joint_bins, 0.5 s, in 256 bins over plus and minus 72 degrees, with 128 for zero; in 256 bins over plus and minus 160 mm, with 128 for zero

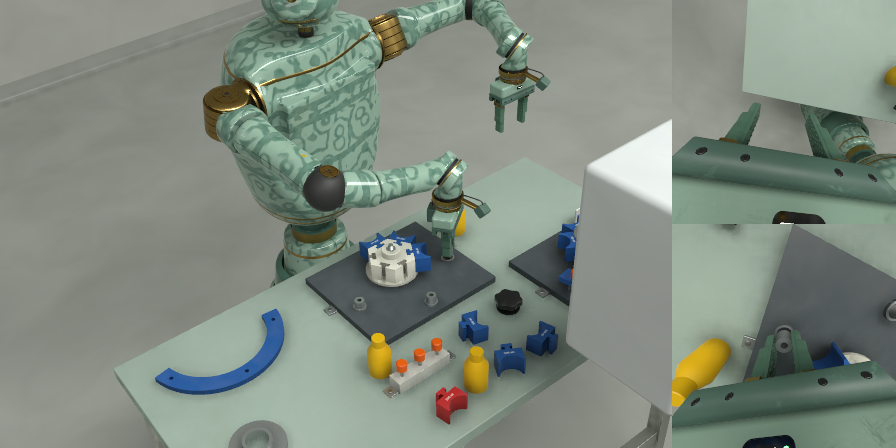R joints 85 5 -99 81 109 -94 79, 452 32 32, 0 0 -100, 46 -89 0, 21. L joints 123 92 -118 127 124 -108 62, 332 410 149, 0 -1 -100, -13 -99 1, 64. Torso joints 352. Base. Camera 1456 -1113 1244, -62 51 -59, 68 73 -8

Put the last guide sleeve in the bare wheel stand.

126 127 127 125 127 128 127 1 128 128 128 128 128 128 128 148 128 128 128 128
